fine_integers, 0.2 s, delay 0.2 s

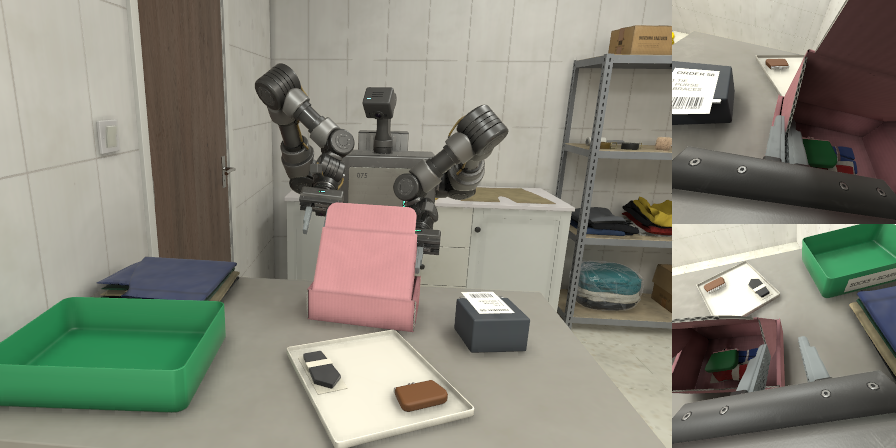R 534 -159 183, 79 -6 -61, -2 -100 7, 39. L 592 89 117, 90 -11 -42, -12 -99 1, 2. Base. Camera 1676 4 504, -96 -9 -26, -10 99 2
53401,-15926,18270,27540,197,13443,3867,59184,8864,11651,25823,-1419,16559,171,0,0,0

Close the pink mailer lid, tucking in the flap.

57439,-17126,22966,28123,5983,10920,4617,59252,8851,11538,25864,-1384,16462,0,-14,0,-3
